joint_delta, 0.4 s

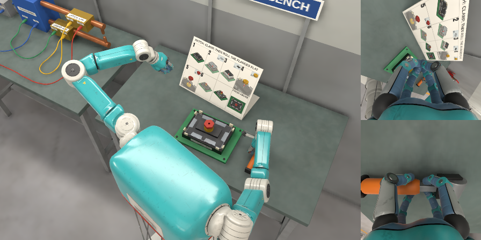R joints 51 -3 -21 59 18 -104 65, 517 -68 18, -1 -4 -100, 86 -51 1, 27, tips 0 -26 122, 14 0 121, 0 15 122, -27 0 122. L joints 96 114 -87 123 -79 57 56, 421 438 330, 55 -14 -82, 77 47 44, 0, tips 0 5 124, 6 0 123, 0 -5 122, -5 0 124. Torso joints 512. Base. Camera -301 -433 1522, 38 43 -82, 71 -70 -4

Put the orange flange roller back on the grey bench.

R502499500494500502499504t500497500i502500500m500502500r498500501 Lt500474480i468500472m500530474r535500469
